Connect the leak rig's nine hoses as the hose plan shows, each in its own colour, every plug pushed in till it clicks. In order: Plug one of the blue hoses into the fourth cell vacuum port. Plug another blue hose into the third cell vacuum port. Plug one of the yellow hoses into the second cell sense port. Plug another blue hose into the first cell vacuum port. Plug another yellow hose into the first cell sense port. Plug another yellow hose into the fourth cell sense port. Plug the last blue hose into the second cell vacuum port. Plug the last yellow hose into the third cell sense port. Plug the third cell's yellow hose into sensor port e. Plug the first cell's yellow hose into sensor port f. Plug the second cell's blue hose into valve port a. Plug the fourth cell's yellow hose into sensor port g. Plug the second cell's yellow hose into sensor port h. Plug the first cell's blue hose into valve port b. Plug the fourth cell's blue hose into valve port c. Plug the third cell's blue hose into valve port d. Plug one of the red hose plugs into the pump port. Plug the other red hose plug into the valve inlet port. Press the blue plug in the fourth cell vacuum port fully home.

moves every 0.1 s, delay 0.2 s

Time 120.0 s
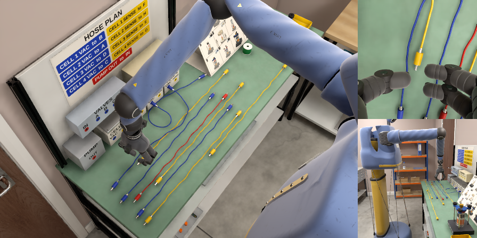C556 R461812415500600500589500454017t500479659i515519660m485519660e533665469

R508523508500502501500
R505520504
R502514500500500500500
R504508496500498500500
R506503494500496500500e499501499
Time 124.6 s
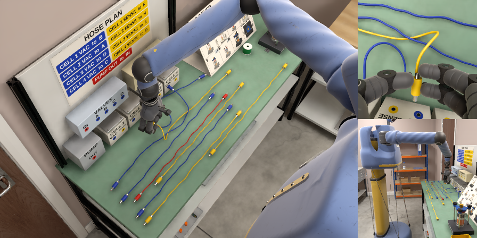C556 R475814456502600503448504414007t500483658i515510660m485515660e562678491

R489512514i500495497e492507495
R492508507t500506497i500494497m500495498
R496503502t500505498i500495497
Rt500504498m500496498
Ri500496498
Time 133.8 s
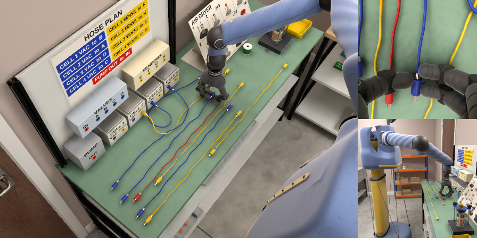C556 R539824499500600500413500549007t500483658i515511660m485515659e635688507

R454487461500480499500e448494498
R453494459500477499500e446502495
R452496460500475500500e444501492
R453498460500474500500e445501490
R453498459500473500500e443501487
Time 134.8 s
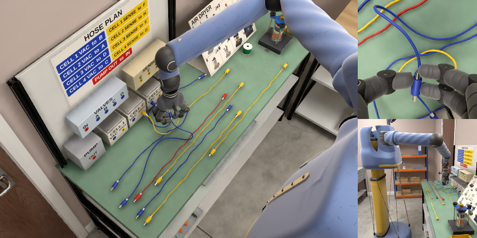C556 R491811458501600500406501465007t500483658i515510660m485515659e580682499

R453500461500478501500e449501472
R451502463500480501500e452503470
R453504470500484501500e454503469
R457509476500487500500
R462511486500492501500
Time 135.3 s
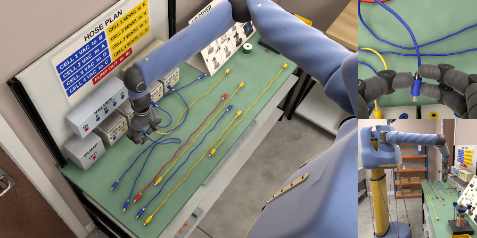C556 R465812438501600500430501429007t500483658i515510660m485515659e551682484

R468513494500497501500
R477514501
R485513504
R492508504501500501500
hold
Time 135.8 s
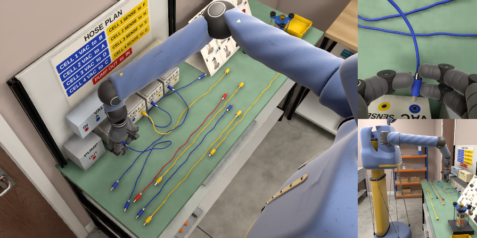C556 R445819431501600500440500420007t500483658i515510660m485515659e535687470

R499499499
hold
hold
hold
R498498502499498500500t500507497i500494497m500494498
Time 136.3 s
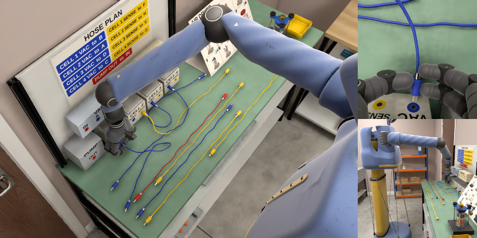C556 R443821433500600500440501420007t500483658i515510660m485515659e534688469

R496497505499496500500t500508496i500493497m500493497
R495497505t500509496
R495498502i500492497
R496499501t500506498i500494498m500495498
R496499501t500506497i500494497m500494498
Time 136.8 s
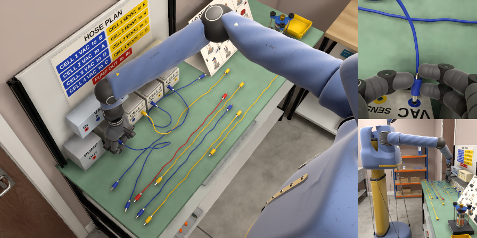C556 R442821434500600499443500418006t500484658i515510660m485514660e533688469

R498499501
Rt500508496i500493496m500493497
Rt500509496i500492496
Rt500510495m500492496
hold
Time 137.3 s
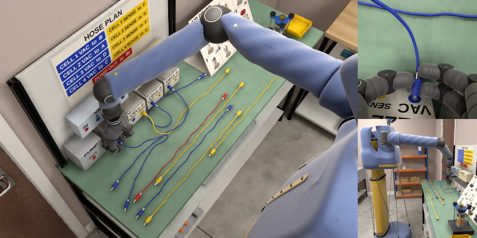C556 R440821435500600499443500418006t500483658i515510660m485514660e533688468

Ri500491495m500491496
R498498500t500515491i500486492m500487493
R497498501499500499500t500517489i500485491m500485492
R495498503i500485491
R494498504t500517489m500485492
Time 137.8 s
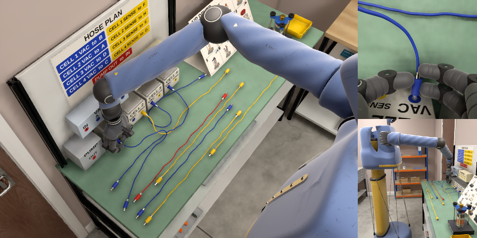C556 R440821435500600499443500418005t500484658i515510661m485514660e533688468

R494498504
R493498505i500485491
hold
hold
hold
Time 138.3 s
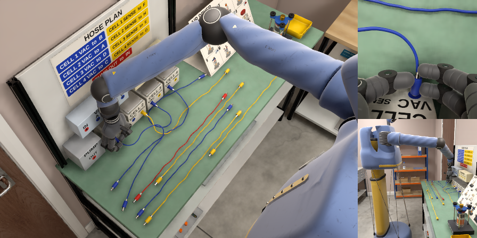C556 R438821437501600499443499418004t500484658i515509660m485513660e531688467

hold
hold
hold
hold
hold
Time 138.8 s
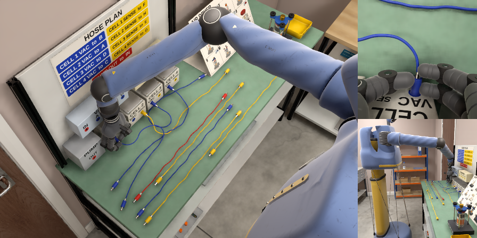C556 R438821437501600499444499417004t500484658i515509660m485513660e531688467

hold
hold
R498498501
R499498500t500513493i500490494m500489494e495500496
R500498499t500504497i500500497m500498497e497499497
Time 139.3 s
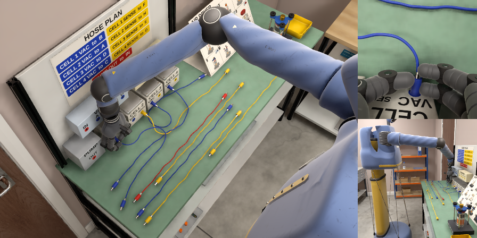C556 R438821437501600499444499417004t500484658i515509660m485513660e531688467

R500497499t500496500i500508500m500505500e496499497
R504488496t500495501i500510500m500506500
R510477490500500499500t500495501i500509500m500505500
R523474477500496499500i500505500
R532477464500489500500t500499500i500501500m500501500
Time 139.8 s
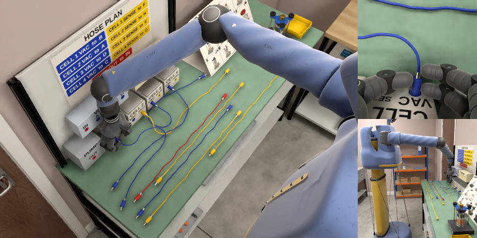C556 R439819436501600499443499418012t500481658i515515660m485517660e532686467

R532486453500481500500e501488503
R524494448500474499500e491488492
R518499447500470499500
R514500451500469499500
R513501455500470499500
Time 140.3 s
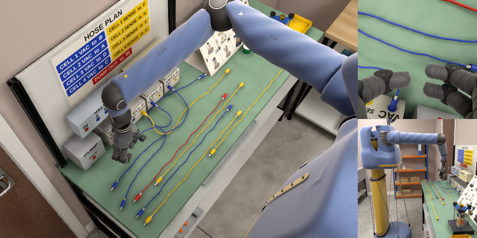C556 R453810417501600500467500405018t500479659i515520660m485520660e534678470

R513500456500470500500
R512500456500469500500e482493481
R512500457500470500500e481493480
R512501455499470500500e482494480
R512500455499470500500
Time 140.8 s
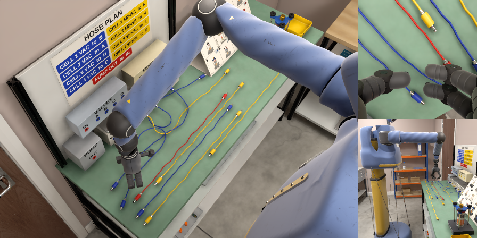C556 R460811393500600501525501403018t500479659i515520660m485520660e525674462

R513500453500470500500
R513501451500471500500
R513501453500475500500
R512500458500481500500e483499474
R509500466499487500500e486501480
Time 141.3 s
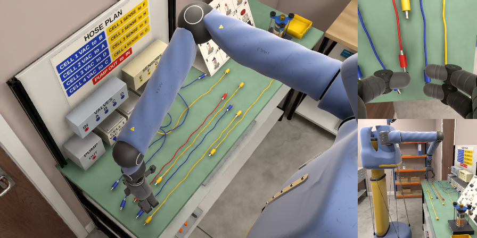C556 R467811368500600500573501432018t500479659i515520660m485520660e515671448

R506500475499492500500e492502487
R504500486
R502499495
hold
hold
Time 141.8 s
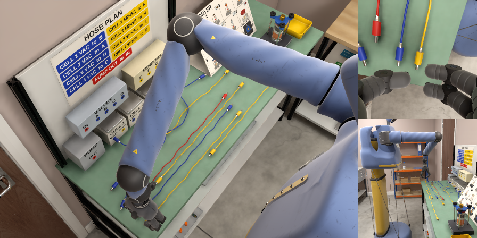C556 R471812353499600500586501450018t500479659i515520660m485520660e508671438

hold
R506508504t500499500i500501500m500501500
R511518510501499499500
R512523511
R508523508500499500500t500499500i500501500
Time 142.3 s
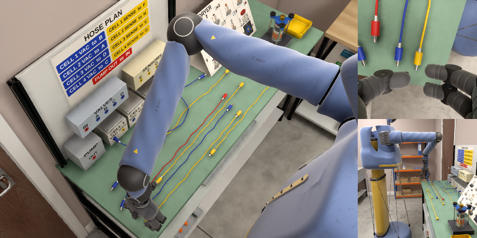C556 R472813353500600500586500449018t500479659i515520660m485520660e509672439

R505519504
R504514501500499500500
R506507496500496500500e503515503
R510502491500493500500e505520505
R514501490500491500500e503515502
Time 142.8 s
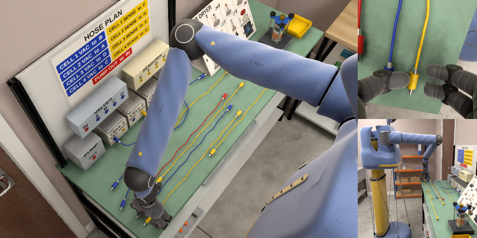C556 R476825357501600500587499451020t500478659i515521660m485521660e510680441

R514503491500492500500
R509506493500495500500
R503507497
R500504499
hold
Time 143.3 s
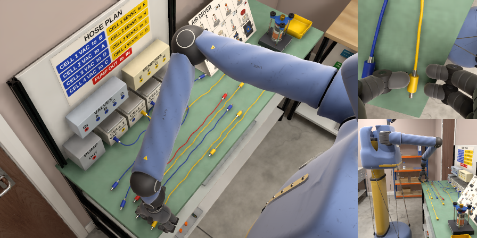C556 R482827353500600500593500463021t500477659i515521660m485521660e511686442

hold
Rt500505500i500495500m500495500
hold
hold
Rt500503500i500496500m500496500
Rt500503501i500496501m500496501
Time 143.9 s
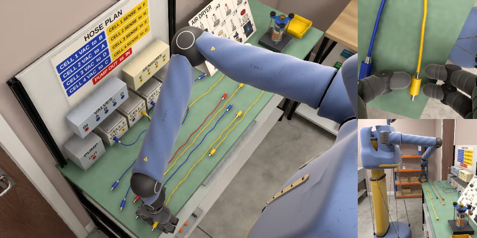C556 R482828353501600500593499463015t500481658i515518660m485518660e511686441

Rt500498501i500496501m500499501
Ri500495500m500501500
Ri500495500
Ri500495500
Rt500501500i500500499m500500501
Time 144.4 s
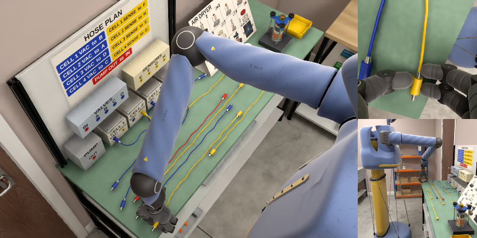C556 R482828353501600500593499463010t500482659i515514660m485515660e511686442

Rt500503499i500499499m500498499
Rt500505498i500497498m500496498
Rt500506497i500496498m500494498
R500501499
R500495500t500505498
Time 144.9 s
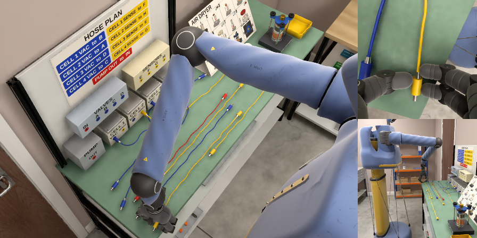C556 R482828353501600500593499463009t500482658i515512659m485516659e511686441

R499483502
R497472510500506500500i500495498
R494465524500515499500
R491468537499522498500
R489478543499527498500e525489534
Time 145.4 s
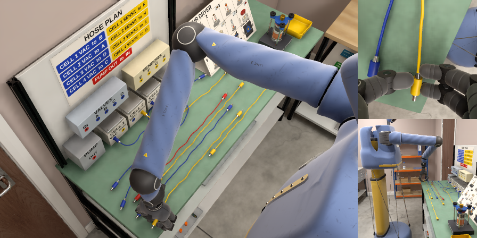C556 R481822355500600500592499460007t500483657i515512659m485515660e512682444

R488487546499529498500e527495534
R488493543498528498500e526501530
R490497540498529498500
R490498538498528499500
R491501537498528500500
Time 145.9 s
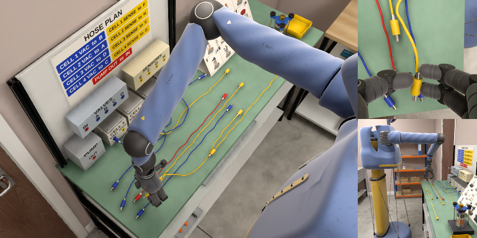C556 R475811378503600496562495422007t500483657i515511660m485515660e526677462

R490499538499529500500
R491499538498529500500
R490499538498528500500e525507521
R490499539498528500500e524507519
R489499540498529501500e525510518
